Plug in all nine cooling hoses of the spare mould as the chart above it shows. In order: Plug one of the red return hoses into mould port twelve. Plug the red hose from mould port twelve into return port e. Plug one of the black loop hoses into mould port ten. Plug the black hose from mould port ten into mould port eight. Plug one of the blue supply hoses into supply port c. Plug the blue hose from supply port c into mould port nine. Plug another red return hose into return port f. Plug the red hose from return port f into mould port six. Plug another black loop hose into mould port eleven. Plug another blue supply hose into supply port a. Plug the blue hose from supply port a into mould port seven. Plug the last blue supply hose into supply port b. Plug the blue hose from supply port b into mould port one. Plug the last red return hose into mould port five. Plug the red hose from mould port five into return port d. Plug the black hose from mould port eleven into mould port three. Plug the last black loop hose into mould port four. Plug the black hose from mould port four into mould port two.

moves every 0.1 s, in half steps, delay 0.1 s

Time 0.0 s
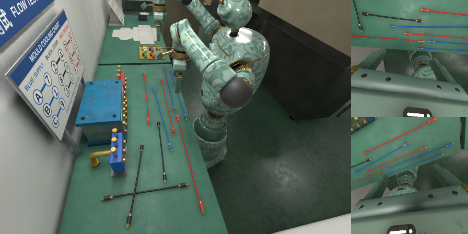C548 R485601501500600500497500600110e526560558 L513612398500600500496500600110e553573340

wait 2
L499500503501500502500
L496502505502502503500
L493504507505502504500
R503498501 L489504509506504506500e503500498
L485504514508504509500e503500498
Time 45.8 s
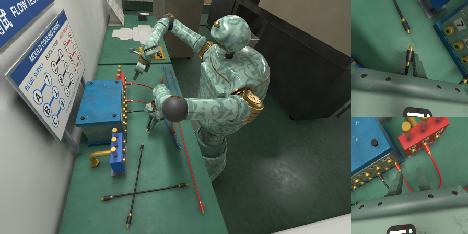C548 R452651461454589505511500599034e499588525 L480683388471588463421500561017e510600346

L460490527500540500500
L459490528500540500500
L460494527501540502500
L462498526501540502500
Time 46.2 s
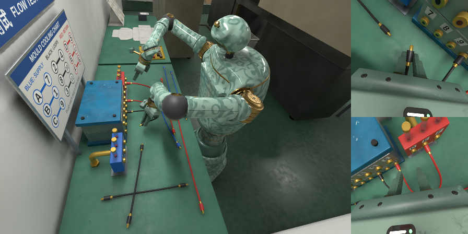C548 R452651461454589505511500599034e499588525 L471681394462588472442500581017e510598348

L464508522500540500500
L465516519502538499500
L468524513503536501500
L470526509501534502500
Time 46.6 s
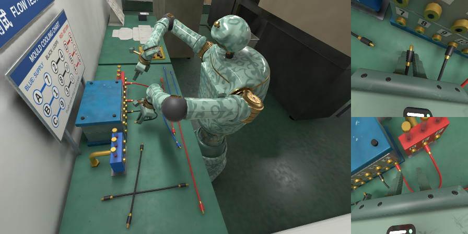C548 R452651461454589505511500599034e499588525 L463683398456588485467500594017e510600347

L472520504501524502500
L472510501500512500500
L481502500
hold
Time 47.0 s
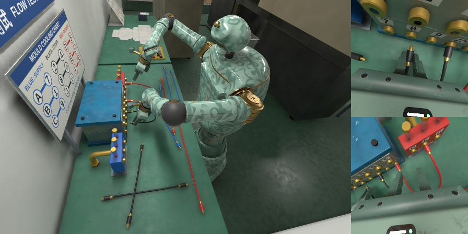C548 R452651461454589505511500599034e499588525 L457687399454588491482500598017e510604346

L500498500
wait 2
L497498492
L492498484
L484498486
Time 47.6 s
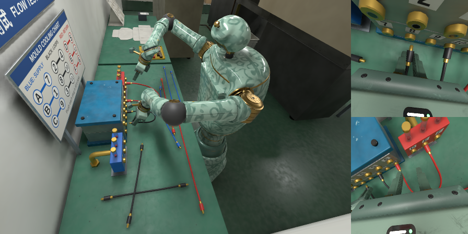C548 R452651461454589505511500599034e499588525 L456687398454588491482500598017e510604346

L480498491502502499500
L478498495
L476500496
L472500496
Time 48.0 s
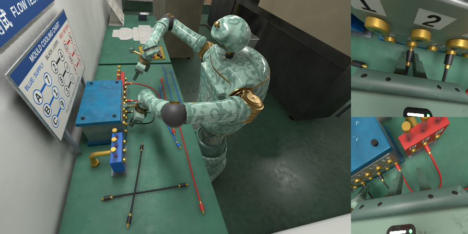C548 R452651461454589505511500599034e499588525 L453687396455589492483500598017e510605345

L471500495
L471500495
hold
hold
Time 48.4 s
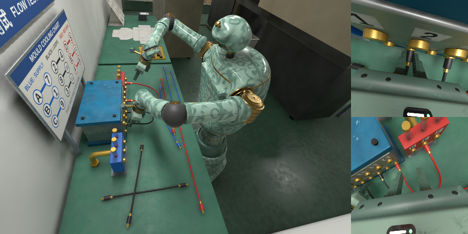C548 R452650461454588505511500599034e499588525 L451687395456589492482500598017e510606345

hold
L486500497
L492500498
L498500501
L503500501
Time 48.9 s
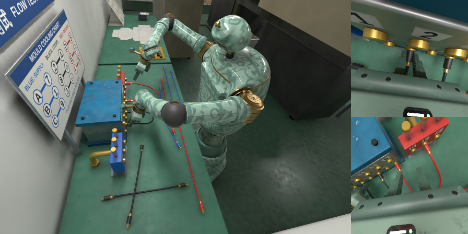C548 R452650461454588505511500599034e499588525 L451687395455589492482500598017e510606345

L504500502499500503500
hold
hold
R504498528500508500500 L501500502500500500513
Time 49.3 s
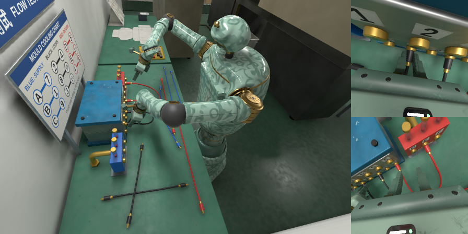C548 R451651461454589505511500599034e499588525 L451687395454588491482500598017e510605345

R509498560500516500500
R514498590500524500500 L500500500
R515500608500528500500 L500498500
R516500617500532500500
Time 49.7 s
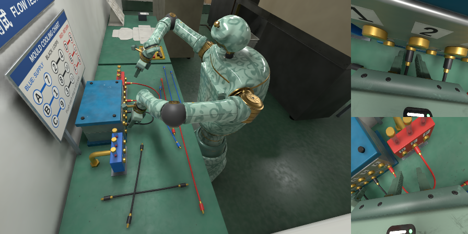C548 R453650472455589510521500598034e504589532 L451687396454588491482500598030e510605346

R516498617501532502500 L503492501
R518498616503532501500 L515474502
R516498617502534499500 L528456504500498500504e506474487
R518498616502534499500 L542448507500490500500
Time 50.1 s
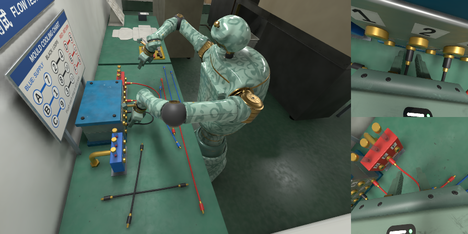C548 R456651496457588519542500591034e517594547 L452685396454588492482500598030e510604345

R517498614503532501500 L552452508500478500500
R515498599503528501500 L555462508499468498500
R511500575500522500500 L553474509499464498500
R506500543 L552480508499462498500
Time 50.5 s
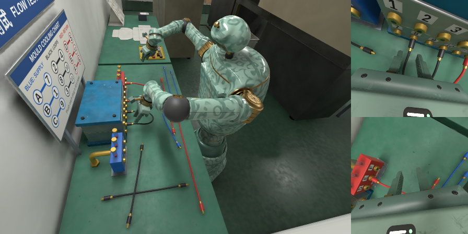C548 R460650519463588528561500579034e530602555 L461676397455588486469500595034e511596345

L553482509499460498500
R501498502503502501500 L553482509500460500500
R500498500 L553482509500462500500
L552482508499462498500
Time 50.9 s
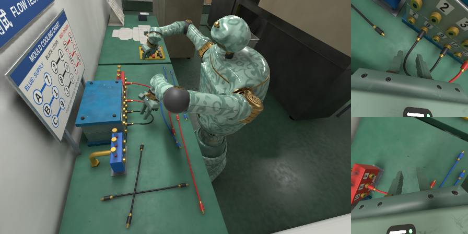C548 R461651524465588530565500576034e532604557 L472672399461588474444500583034e511592351

L552482508499462498500
L550482509500462500500
L550482509500462500500
L551482511499462498500
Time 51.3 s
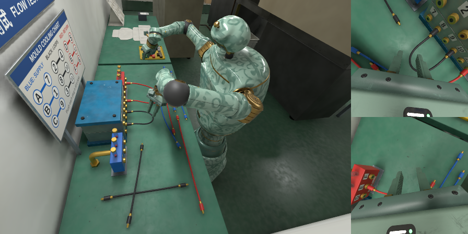C548 R460651524465588531566500576034e532604557 L483668401470588464423499564034e511589356

L553482509499462498500
L552480508499460498500
L552480508500462500500e498502513
L550482509500462500500e497506511
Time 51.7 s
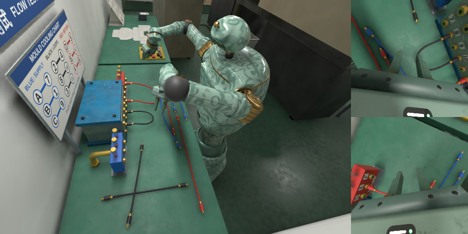C548 R460651524465588531566500576034e532604557 L493664403481588457409500540034e511588360

L552484508499462498500e497506511
L551482511499462498500e497506511
L551482511500462500500
L552482508500462500500
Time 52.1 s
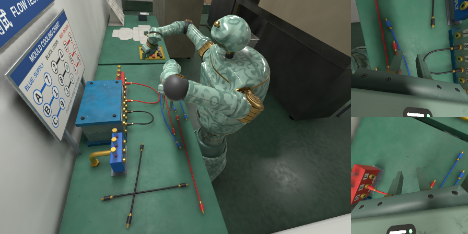C548 R461651524465588531566500576034e532603557 L504660405494588454401500514034e510589362

L549482507499462498500
L542484507499468498500
L532488506500476500500
L521494503
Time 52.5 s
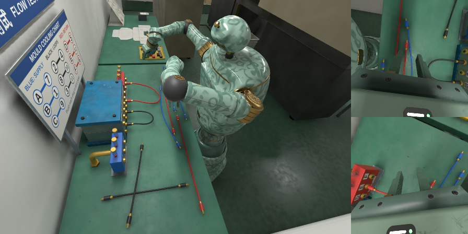C548 R461651524465588531565500576034e532604557 L514657407506588453401500487034e510591363

L508498502500496500500
hold
hold
hold
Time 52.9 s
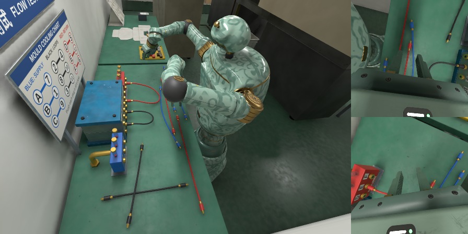C548 R460651524465588531565500576034e532604557 L516656408508588454402500482034e509591363

B494497500
B485491500
L506498501500500500500 B476485500
B469481500
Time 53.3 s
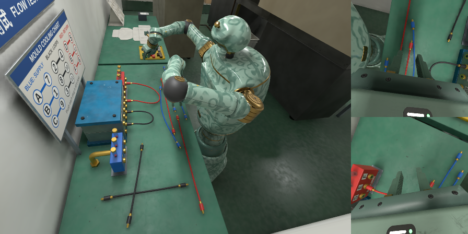C548 R462651526465588531565499576034e535604559 L518656409509588454402500482034e512591365

B466479501
B466479501
B470482500
B477487500
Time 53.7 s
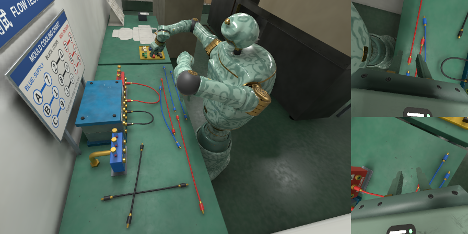C548 R474651537464588531565500576034e546604570 L530656420509588454402500482034e524592375

B487492500
L498500497
hold
hold
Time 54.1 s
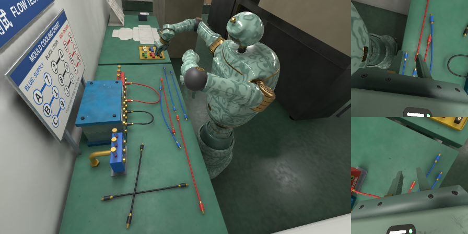C548 R480651542464588531565500576034e552604574 L536656425508588454402500482034e529591380

hold
hold
hold
L500502500
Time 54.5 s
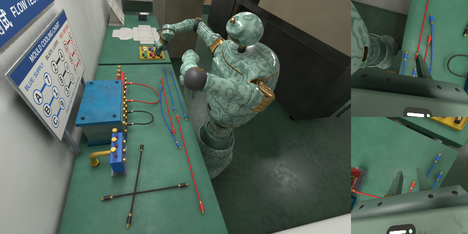C548 R480651542464588531565500576034e552604574 L536656425509588454402500482034e529591380

L502518499
L503540501
L500564500
L498580501
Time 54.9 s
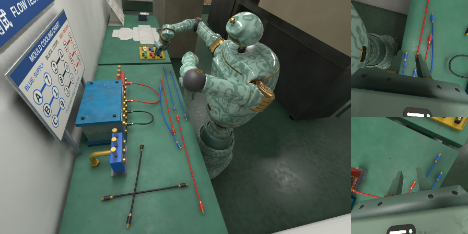C548 R480651542464588531565500576034e551604574 L536660425509588454402500482034e528594380

L501588502
L504586502
L501570502
L500552500e498542501
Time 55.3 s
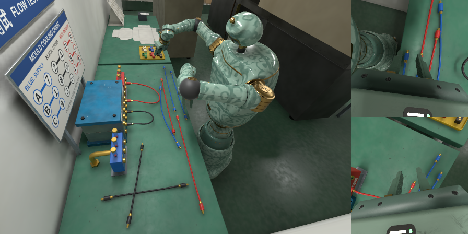C548 R480651542465588531565500576034e551604574 L536678425509588454402500482034e526606383

L500528500
hold
hold
hold
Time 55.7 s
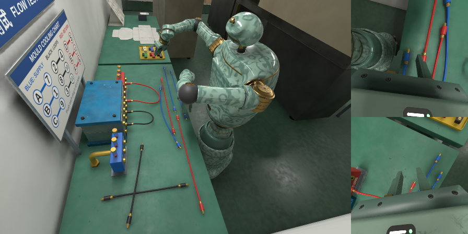C548 R480651542465588531565500576034e551604574 L536685425509588454402500482034e526612383

L500520504500498500496
L498542508
L498548508500498500500
L497542507
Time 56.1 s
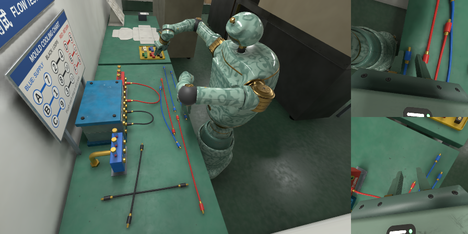C548 R480651542465588531565500576034e551604574 L535691426509588454402500481030e526615384

L499536503
L500530500
L500518500
hold
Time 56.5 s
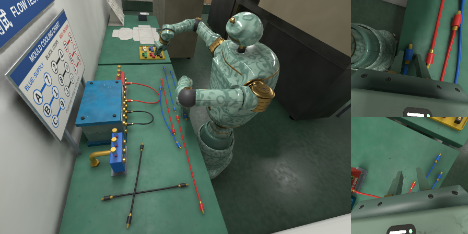C548 R480651542465588531565500576034e551604574 L535698427510588454402500480030e527620386

hold
hold
L502500499500500500470
hold
hold
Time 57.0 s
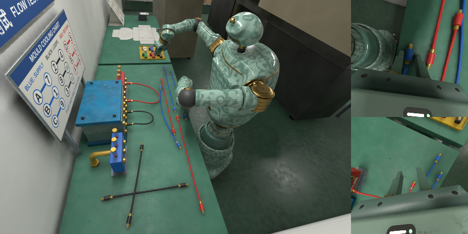C548 R480651542465588531565500576034e551604574 L535698427509588454402500480017e527621386

L500498500
hold
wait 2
L501472497500504500500
L499442491500508500500
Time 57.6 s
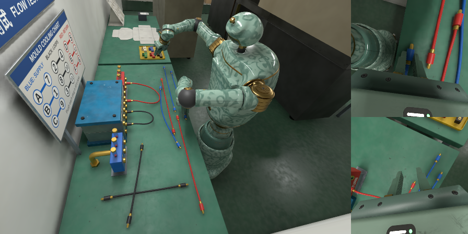C548 R480651542465588531565500576034e551604574 L535698427510588454402500480017e527621386

L496426472500512500500
L493424448498516501500e501436448
L488434420498518501500
L482446403499518498500
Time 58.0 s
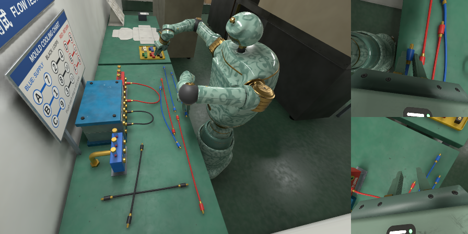C548 R480651542465588531565500576034e551604574 L534685421505589454401500489017e526609380

L481456394499518498500
L482460391498516501500
L482462391498516501500
L482462391497516499500
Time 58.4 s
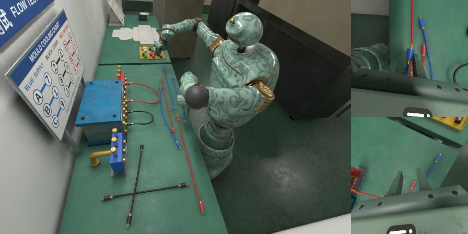C548 R480651542464588531565500576034e551604574 L530675400499589454400499502017e531597360

L480462392497516499500
L480460392499516498500e575462404
L479460391500518500500
L476462393498520501500
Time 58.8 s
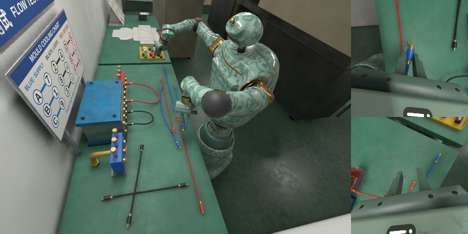C548 R480651542465588531565500576034e551604574 L526667378494589454401500514017e545587340

L461464404498526501500
L445468419498532501500
L430480452498536501500
L421492483498540501500
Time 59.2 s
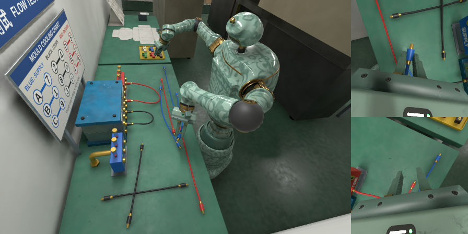C548 R480651542464588531565500576034e552604574 L519659358485589456405500532017e562582325

L415498503498540501500
L415500511498540501500
L414500513501542502500
L413500512501542502500
